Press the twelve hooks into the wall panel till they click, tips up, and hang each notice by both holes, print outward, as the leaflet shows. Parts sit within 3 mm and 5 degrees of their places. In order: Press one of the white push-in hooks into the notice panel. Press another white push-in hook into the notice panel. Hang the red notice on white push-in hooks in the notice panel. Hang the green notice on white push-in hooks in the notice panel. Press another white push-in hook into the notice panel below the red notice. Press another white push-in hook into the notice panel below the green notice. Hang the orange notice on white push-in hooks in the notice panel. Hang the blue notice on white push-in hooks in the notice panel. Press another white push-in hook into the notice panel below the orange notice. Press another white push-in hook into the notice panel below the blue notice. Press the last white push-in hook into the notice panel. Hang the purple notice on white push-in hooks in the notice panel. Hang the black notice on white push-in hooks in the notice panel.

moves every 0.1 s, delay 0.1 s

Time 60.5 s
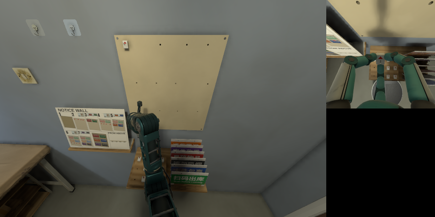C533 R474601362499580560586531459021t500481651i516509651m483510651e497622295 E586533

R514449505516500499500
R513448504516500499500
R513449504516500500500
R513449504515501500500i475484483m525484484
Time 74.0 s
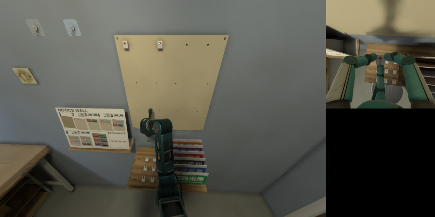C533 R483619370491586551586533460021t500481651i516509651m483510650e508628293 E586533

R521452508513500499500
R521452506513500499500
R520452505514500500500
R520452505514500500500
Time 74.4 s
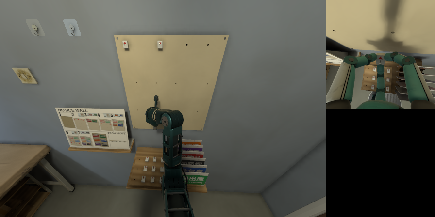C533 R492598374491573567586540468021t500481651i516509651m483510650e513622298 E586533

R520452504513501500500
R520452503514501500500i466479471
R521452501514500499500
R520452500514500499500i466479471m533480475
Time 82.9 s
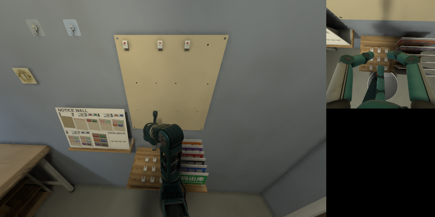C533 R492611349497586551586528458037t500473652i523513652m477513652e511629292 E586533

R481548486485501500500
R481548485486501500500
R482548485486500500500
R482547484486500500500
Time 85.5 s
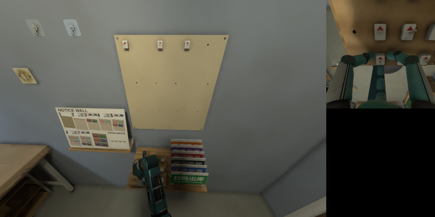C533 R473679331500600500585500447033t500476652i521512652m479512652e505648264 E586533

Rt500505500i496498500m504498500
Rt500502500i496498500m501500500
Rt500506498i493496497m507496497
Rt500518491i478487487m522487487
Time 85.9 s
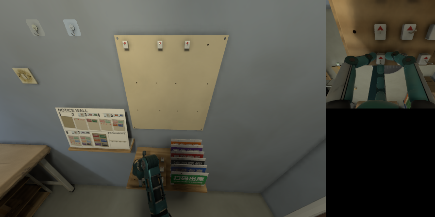C533 R473679331500600500585500447026t500480653i518511653m481511653e505648264 E586533

Rt500524486i472484480m529483480
Rt500522487m527484482
R500498501m526485483
R500492501t500521488i474485482
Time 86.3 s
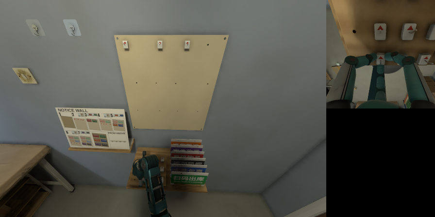C533 R473679331500600500585500447021t500482652i516509652m483510651e505648264 E586533

R500484501
R501473503501500500500t500524486i471483479m529483480
R504464505502500500500t500526485i469482477m530482478
R510457511506500501500
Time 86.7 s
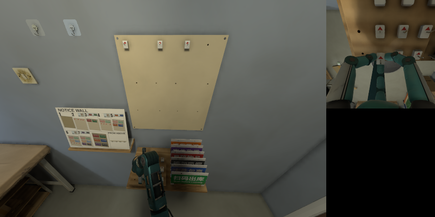C533 R473670332500600501585501447021t500482652i516509652m484509651e505647267 E586533

R516455516509500501500
R519456519511500500500
R520457521512500500500t500527484i468481475m531482477
R521457521512500500500
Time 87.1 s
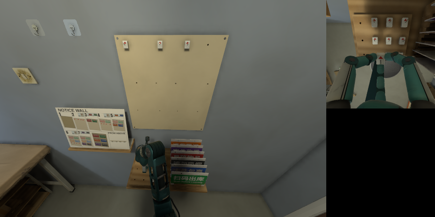C533 R479653338499599514585508448021t500482652i516509652m484509651e505642275 E586533

R521457521512500500500
R522457521513500500500
R522457520513500500500
R522457520513500499500
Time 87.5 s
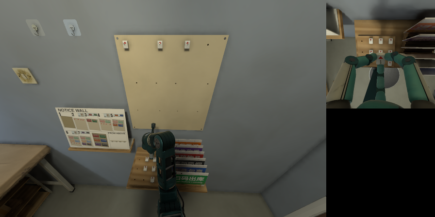C533 R489631350498594535585520451020t500482652i516509652m484509651e509637284 E586533

R522457519513500499500
R523457519513500500500
R523456518514500500500
R523456517514500500500
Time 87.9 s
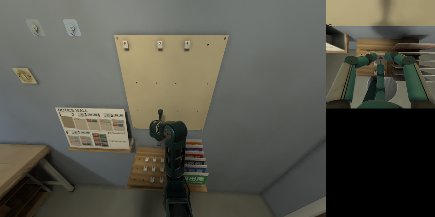C533 R498614358499586550585527455020t500482652i516509652m484509651e515629292 E586533

R523456517513500499500
R522456516513500499500
R522456515514500500500
R523456514514501500500i468480474
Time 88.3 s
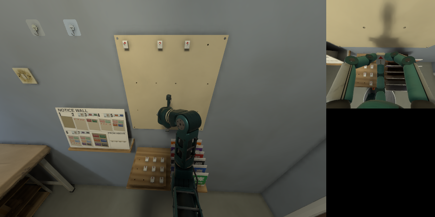C533 R509592366499573569585536463020t500482652i516509652m484509651e522620299 E586533

R524456513514501499500
R523455511514500499500
R523454510514500499500
R523454508514500500500
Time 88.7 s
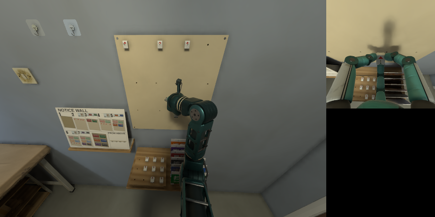C533 R519572373500557582585543470020t500482652i516509651m484509651e530612303 E586533

R523454506514501500500i468480474
R523454503514501499500t500528482i467479472m532481475
R523454499514500499500i467479472
R523454496514500499500i467479472
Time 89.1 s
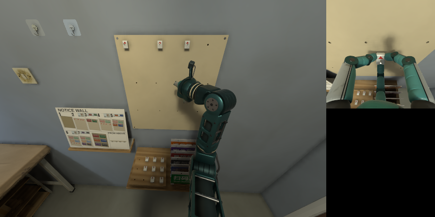C533 R529551375501539592586547479020t500482651i516509651m484509651e539603306 E586533

R523454493514501499500t500526485i469480476m530482479
R522454491514501499500t500521488i475483482m524486484
R521453490514500499500i475483482
R521453490514500499500i475483482
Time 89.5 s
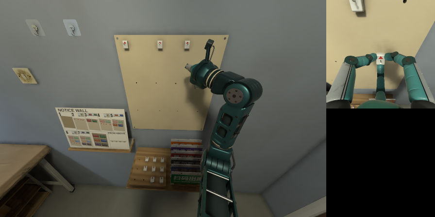C533 R538533373502522598586550487021t500482651i516509651m484509651e548594305 E586533

R522455492514501500500i475483482
R520459495513501500500i475483482
R516466499511501499500i475483482m524485485
R509480506i475483482
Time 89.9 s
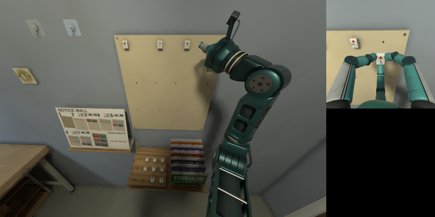C533 R548511370503500600586551498021t500482651i516509651m484509651e557586304 E586533

R503494511502500500500i475483482
R500500508501500500500i475483482m524485484
R500501503i475483482m524485484
Ri475483482m524485484
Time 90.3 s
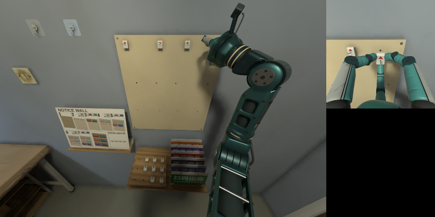C533 R550507373503496600586550499021t500482651i516509651m484509651e557583304 E586533

Ri475483482m524485484
Ri475483482m524485484
Ri475483482m524485484
R499499504500500499500i475483482m524485484
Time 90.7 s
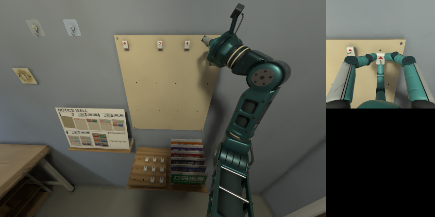C533 R550507373503496600586550499021t500482651i516509651m484509651e557583304 E586533

R500498510499500498500i475483482m524485484
R500498513499500498500i475483482
R500499512i475482482m524485485
R500499510i475482482m524485485
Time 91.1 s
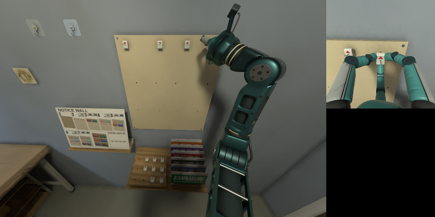C533 R550507377503497600588548499021t500482651i516509651m484509651e556581305 E586533

R500499507i475482481m524485484
R500499505i475482481m524485484
R500500505i475482482m524485484
R500500505i475482482m524485484
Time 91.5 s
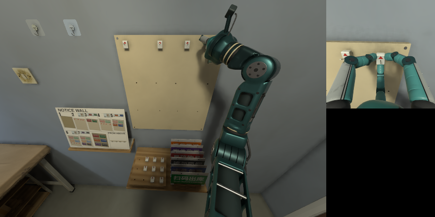C533 R550507380503497600588548499021t500482651i516509651m484509651e555580305 E586533

Ri475482481m524485484
Ri475482481m524485484
R500500499i475482482m524485485
Ri475482482m524485485
Ri475482481m524485484
R500500500i475482481m524485484
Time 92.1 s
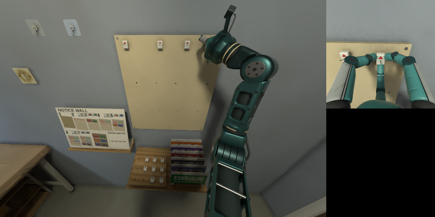C533 R550507381503497600588548499021t500482651i516509651m484509651e554580306 E586533

R500500503i475482481m524485484
R500499506i475482481m524485484
R500499508i475482482m524485485
R500500510i475482482m524485485
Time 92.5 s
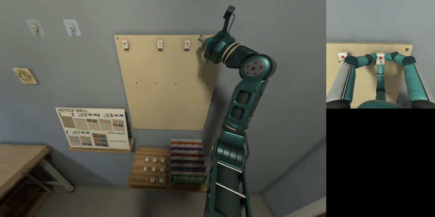C533 R550507383503497600588548499021t500482651i516509651m484509651e554580306 E586533

R501500513t500524486i472480478m527483481
R501500516t500527484i469478475m530481478
R500501516t500529482i465480471m535480472
R500500514
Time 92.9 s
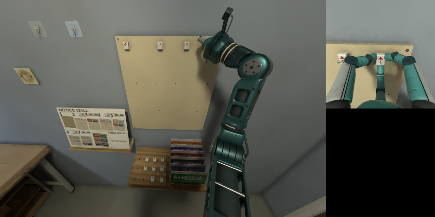C533 R550506385503497600588548499020t500482651i516509651m484509651e554579308 E586533

R500500508i465480472
R500500501
R499500497
R499500494
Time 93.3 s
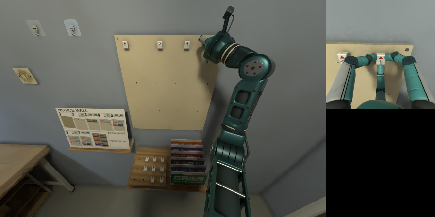C533 R550507383503497600588548499020t500482651i516509651m484509651e554579306 E586533

R499499494
R499499494
R500499494
hold
Rt500523487i472484480m527485481
Rt500508496i489494495m510494495
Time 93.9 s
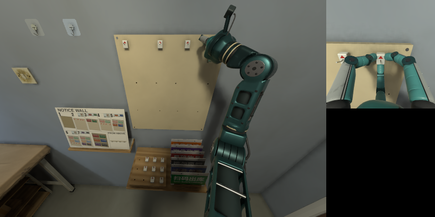C533 R550507382503497600588548499020t500482651i516509651m484509651e554580305 E586533

Rt500499500i500500501m500500501
Rt500499500i501500500m499500500
Rt500499499i501501499m499501499
Rt500499500i501501499m499501499
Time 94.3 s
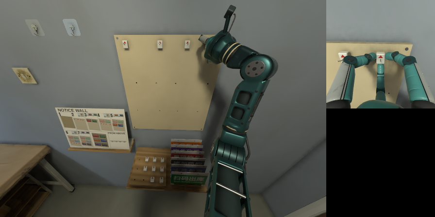C533 R550507382503497600588548499025t500479652i518511653m483510652e554580305 E586533

R500499498t500496500i504502500m496502500
Rt500495500m495503500
Rt500496501i504502501m496502501
R499500500t500497501i502501500
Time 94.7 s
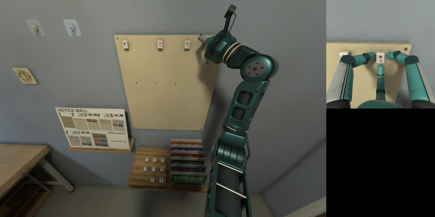C533 R550506381503497600588548499033t500475652i522513652m478512651e555580306 E586533

R499500498t500501501i498499500m501500501
R499500486t500505500i496498500m506496500
R499501473500500499500m504498500
R498506472502500496500t500505500i496498500m504497500
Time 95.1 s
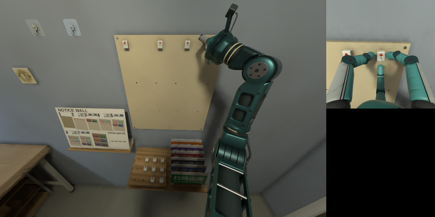C533 R550507377503497600588548499030t500477652i520512652m480511652e555580305 E586533

R497511477505501493500t500505500i496498500m504498500
R498514481506502491500i496498500m504498500
R497515483505502490500t500507497i490494496m510494496
R494517489506501489500t500501500i498499500m501499500
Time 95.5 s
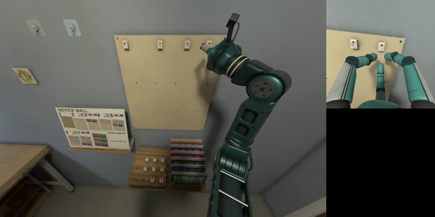C533 R549511367505489599592538500019t500482652i516509652m485509652e558589302 E586533

R492520496507501488500t500506497i492495496m508495496
R491522500507502488500t500498502i503502502m497502502
R490523501507502487500
R490522501507502487500
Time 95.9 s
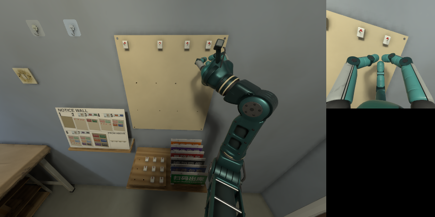C533 R545520365504478597598521500011t500485651i511507651m489506651e555600300 E586533

R490520501506502488500
R490520501506503489500
R490521501506503489500
R489521501506502489500
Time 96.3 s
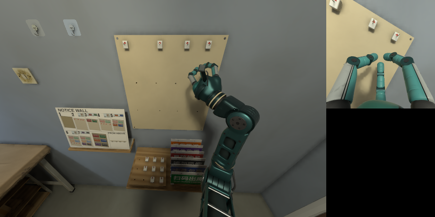C533 R541528365503469595600505498017t500483653i514508653m486508652e550611297 E586533

R489520500506502489500
R490519500506502489500
R489520500506503488500
R487523499507503487500
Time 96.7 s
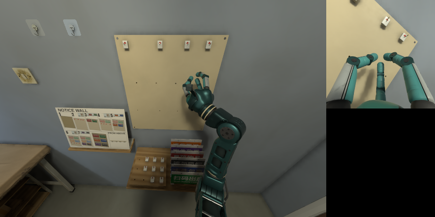C533 R536538366500458591599486494017t500483653i515508653m486508652e545621293 E586533

R487524499507503487500
R492515500504502491500
R497505500
hold
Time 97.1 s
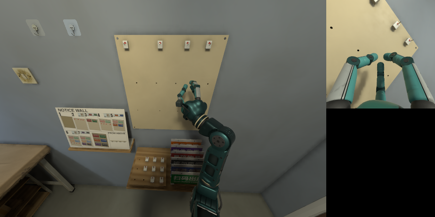C533 R532545365497451587595472488017t500483653i515508653m486508652e540629288 E586533

hold
hold
R499500500 B505500499
B514500499
B524500499
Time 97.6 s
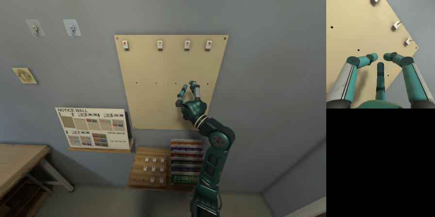C533 R532545365496451587595472488017t500483653i515508653m486508652e541629288 E586533

B533500499
B542500499
R503500500 B550500499
B556500499
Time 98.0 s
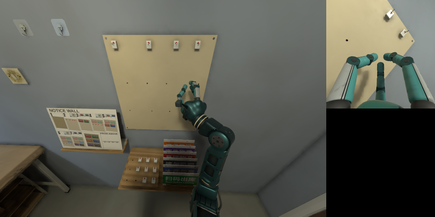C533 R531545365496451587595472488017t500483653i515508653m486508652e540629288 E586533

B560500499
B564500498
B567500498
B569500498
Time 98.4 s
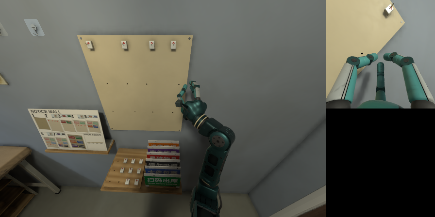C533 R532545365496451587595472488017t500483653i515508653m486508652e540629288 E586533

B568500498
B565500498
B561500499
B557500499
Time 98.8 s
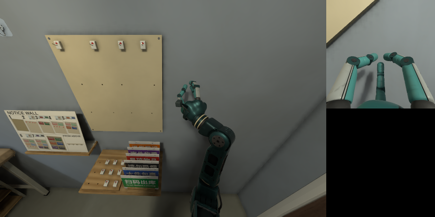C533 R531545365496451587595472488017t500483653i515508653m486508652e539629288 E586533

B551500499
B543500499
B534500499
B525500499
